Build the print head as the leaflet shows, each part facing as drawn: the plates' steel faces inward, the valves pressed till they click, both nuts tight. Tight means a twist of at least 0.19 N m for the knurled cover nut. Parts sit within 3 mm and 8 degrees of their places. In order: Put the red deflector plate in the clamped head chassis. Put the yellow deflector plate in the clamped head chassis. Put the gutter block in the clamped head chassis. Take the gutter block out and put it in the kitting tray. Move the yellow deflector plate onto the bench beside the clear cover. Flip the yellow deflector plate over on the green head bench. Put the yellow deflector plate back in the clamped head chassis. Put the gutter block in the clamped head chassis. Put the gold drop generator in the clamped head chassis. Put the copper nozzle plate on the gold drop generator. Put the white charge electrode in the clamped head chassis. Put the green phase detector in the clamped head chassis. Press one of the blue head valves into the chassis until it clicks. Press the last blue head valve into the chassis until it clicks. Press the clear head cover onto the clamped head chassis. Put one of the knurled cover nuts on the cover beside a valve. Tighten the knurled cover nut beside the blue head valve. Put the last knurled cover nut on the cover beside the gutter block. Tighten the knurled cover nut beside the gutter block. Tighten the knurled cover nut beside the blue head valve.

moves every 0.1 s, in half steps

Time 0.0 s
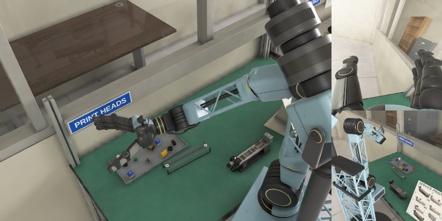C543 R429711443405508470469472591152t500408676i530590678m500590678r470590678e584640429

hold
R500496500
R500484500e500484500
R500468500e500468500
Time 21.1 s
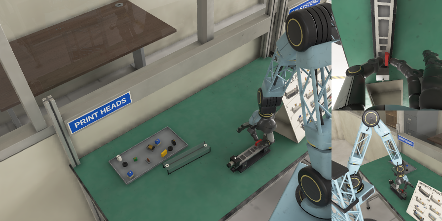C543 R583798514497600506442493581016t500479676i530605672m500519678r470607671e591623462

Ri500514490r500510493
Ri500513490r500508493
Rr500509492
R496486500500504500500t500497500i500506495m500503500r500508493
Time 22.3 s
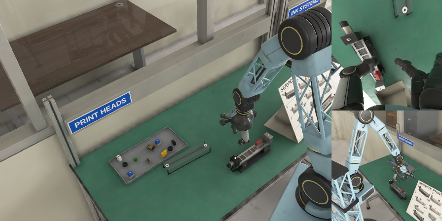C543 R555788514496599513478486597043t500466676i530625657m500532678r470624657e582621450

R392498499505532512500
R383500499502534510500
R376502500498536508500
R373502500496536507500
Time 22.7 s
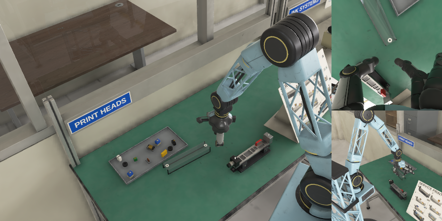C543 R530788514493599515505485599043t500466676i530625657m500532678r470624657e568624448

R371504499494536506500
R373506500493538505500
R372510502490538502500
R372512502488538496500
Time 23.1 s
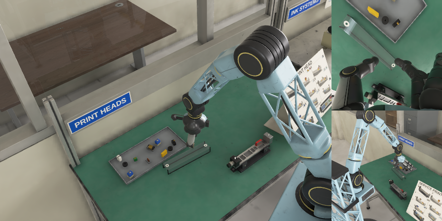C543 R502790514495599511533491594043t500466676i530625657m500532678r470624657e550632446

R372514502488538493500
R373522500489542494500
R380530500492544494500
R414542500496538498500
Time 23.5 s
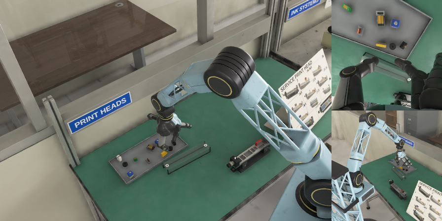C543 R479793513501600504557496582043t500466676i530625657m500532678r470624657e529647445

R454548501500526500500
R487532502501512503500
hold
hold
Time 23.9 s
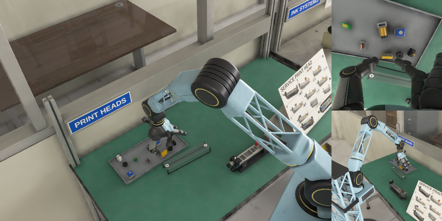C543 R469801513503600502569496572043t500466676i530625657m500532678r470624657e522654446

R502500501500500500500
hold
hold
R503498499
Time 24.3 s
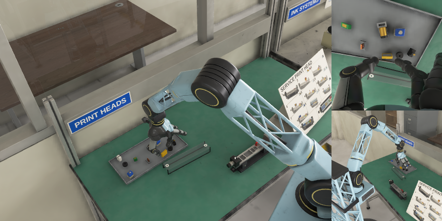C543 R470801514503600502569496572043t500466676i530625657m500532678r470624657e522654446

hold
hold
hold
R499508502500498500500
R500516504502496501500
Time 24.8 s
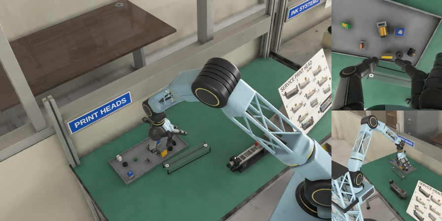C543 R470801514503600503569496572043t500466676i530625657m500532678r470624657e522654446

R500524504
R502522501t500502500m500497500
R500516500499500502500t500505500m500494500
R500510500t500508500
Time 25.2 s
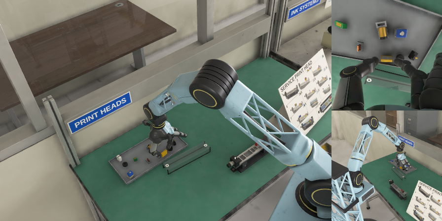C543 R470806514502600503568496573041t500467676i530625657m500531678r470624657e521656448

Rt500505500m500494500
Rt500505500m500494500
Rt500501500m500496499
Rt500505498i500495504m500490496r500496504
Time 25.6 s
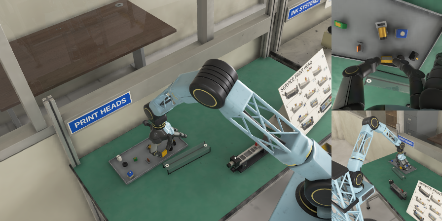C543 R470806514502600503568497573031t500472676i530625657m500526679r470624657e521656448

Rt500509497i500493506m500484494r500493506
Rt500511496i500493506m500484494r500493506
R500500500t500512497i500492506r500492506
Ri500492506r500492506
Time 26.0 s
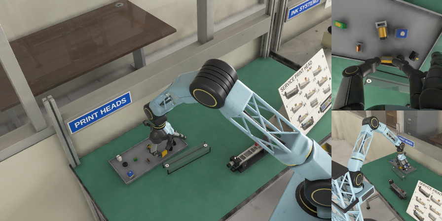C543 R470807514502600503568497573029t500472676i530617664m500524678r470617664e521656448

Ri500492506r500492506
R500498500i500492505r500492505
R500494500i500492505m500484495r500492505
R500486500i500493504r500494504
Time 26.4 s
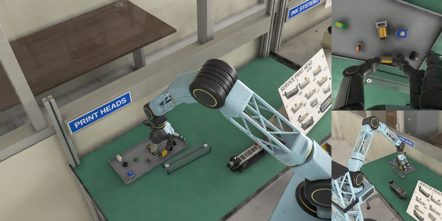C543 R470806514502600503568497573028t500473676i530606671m500524678r470607671e521656448

R500472500i500492504r500493504
R500462500r500496502
R500472500i500495503r500498501
Ri500495502r500498501
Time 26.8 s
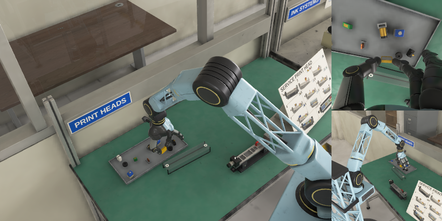C543 R470800514502600503568497573028t500473676i530599674m500524678r470601674e523653446

hold
hold
R530478498503502499500
R561458496504504502500
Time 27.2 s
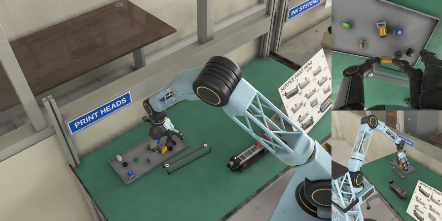C543 R470800514502600503568497573028t500473676i530595676m500524678r470599675e524651445

R596454494508506506500
R621466494513506509500
R634476490517506511500
R637478489518506512500
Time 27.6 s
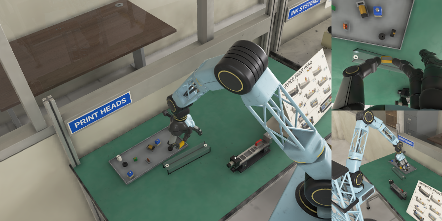C543 R492792513497599511571495570028t500473676i530595676m500524678r470599675e541636440

R636484491515508506500
R634488492511508501500
R633490494507506495500
R634490495505506491500
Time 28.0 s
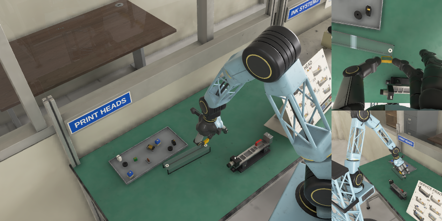C543 R521788511492597521575492566028t500473676i530595676m500524678r470599675e558625437

R633490494501508489500
R633492494496508486500
R633494496491506484500
R632496498485506481500
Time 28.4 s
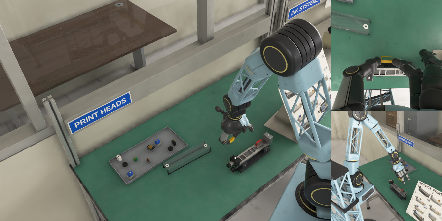C543 R553786510502598520577486562028t500473676i530595676m500524678r470599675e569621436

R632498498485508481500
R628500498486508484500
R603510498490506488500
R572518500495506493500
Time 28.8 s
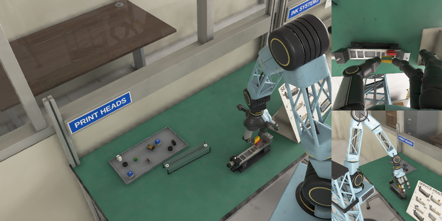C543 R579786509512599511579484560028t500473676i530595676m500524678r470599675e573620440

R536514501
hold
hold
hold
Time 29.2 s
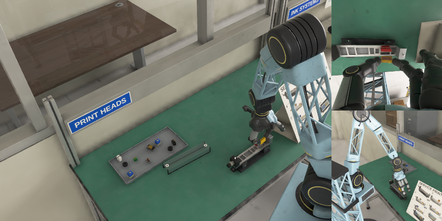C543 R584788509513599510579484559028t500473676i530595676m500524678r470599675e573621442

hold
hold
R499514502
R496528503
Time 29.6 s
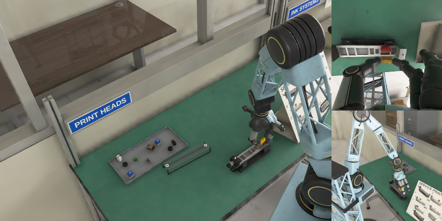C543 R584789509514599510579483559028t500473676i530595676m500524678r470599675e572622443

R499530502
R500522500
R501514498
R499508502
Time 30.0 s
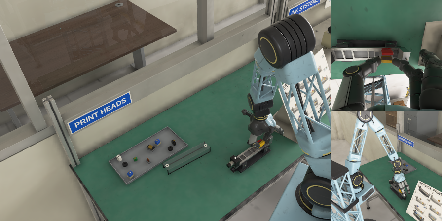C543 R583794509514599509579483559028t500473676i530595676m500524678r470599675e569624448

R499504502
R500502500
R499502497
R499504497
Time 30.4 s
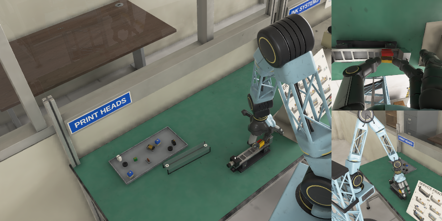C543 R583795509514599510579483558028t500473676i530595676m500525678r470599675e568624449

R502504496
hold
R503504499
R502504501
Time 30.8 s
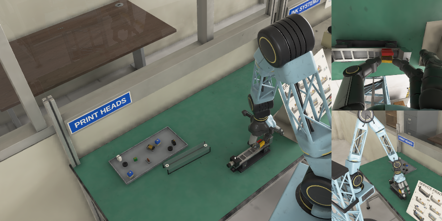C543 R584795509514599510579483558028t500473676i530595676m500525678r470599675e569624449

R499504502
hold
R498504499
R499506497
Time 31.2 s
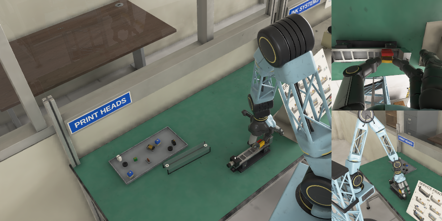C543 R583795509514599510579483558028t500474676i530595676m500525678r470599675e569624449

R501508498
R500508500
R499508502
hold
